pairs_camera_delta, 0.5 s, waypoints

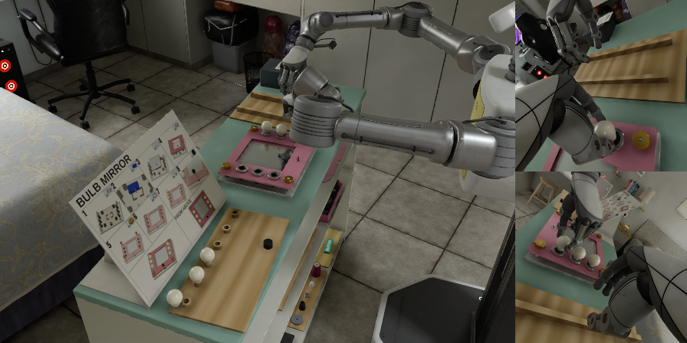R 117 -277 1736, -11 88 47, -61 31 -73, 36, tips 14 25 134, 26 77 136, 6 76 135, -11 44 71. L 125 -144 1615, 0 81 58, 34 55 -77, 16, tips 15 -27 134, 17 -71 135, 7 -48 67, -11 -46 60. Base. Camera 1740, -1 -81 -59

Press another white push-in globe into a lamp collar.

R: position x=+0 y=+0 z=+0 rotation rx=+0.1 ry=+0.0 rz=+0.0 grip=+1 thumb thumb_x=+0 thumb_y=-1 thumb_z=+0 middle middle_x=+0 middle_y=+1 middle_z=+1 ring ring_x=+0 ring_y=+0 ring_z=+0 | L: position x=+0 y=+6 z=+5 rotation rx=-0.2 ry=-0.2 rz=-0.3 grip=-15 thumb thumb_x=+3 thumb_y=-26 thumb_z=-8 index index_x=+3 index_y=+24 index_z=-8 middle middle_x=+0 middle_y=+0 middle_z=+0 ring ring_x=+0 ring_y=+1 ring_z=+1 | base forward=+0 left=+0 turn_left=+0.0
